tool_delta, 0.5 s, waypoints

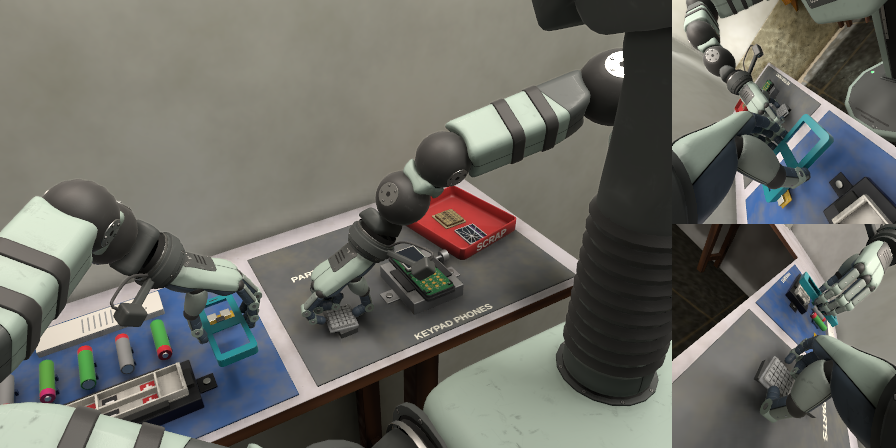R -41 558 571, -3 100 -1, -97 -3 -25, 24, tips 14 14 91, 14 65 92, 5 37 62, -8 34 55. L -177 489 501, 0 100 -1, -90 0 -43, 46, tips 13 -9 104, 17 -68 105, 3 -68 106, -11 -68 102. Base. Camera 569, -5 57 82, 100 8 0

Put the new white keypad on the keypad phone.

R500500500500500500494t500504499i501492498m500500500r500500499 L500500500500500500485t499485498i500507500m500505499r500502500
